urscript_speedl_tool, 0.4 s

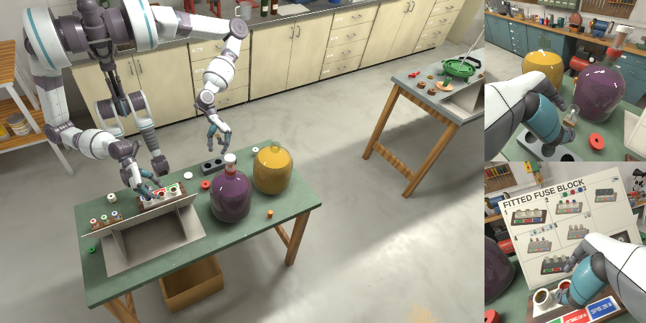R -376 1096 823, 72 70 -7, -7 -3 -100, 25, tips 21 27 153, 22 89 155, 8 55 93. L -111 1023 1020, -19 77 -61, -95 1 30, 23, tips 21 -27 154, 22 -88 155, 8 -54 93. Base. Camera 1185, 1 74 68, 100 -1 0

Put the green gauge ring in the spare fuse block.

speedl(in_tool([-0.061, 0.086, -0.178, 0.03, -0.03, -0.04]), a=5) # right
rq_move(203) # right
set_thumb([0.000, 0.000, 0.000]) # right
set_index([0.000, 0.000, 0.000]) # right
set_middle([0.000, 0.000, 0.000]) # right
speedl(in_tool([0.000, 0.000, 0.000, 0.00, 0.00, 0.00]), a=5) # left
rq_move(204) # left
set_thumb([0.000, 0.000, 0.000]) # left
set_index([0.000, 0.000, 0.000]) # left
set_middle([0.000, 0.000, 0.000]) # left
set_base([0.000, 0.000, 0.000])
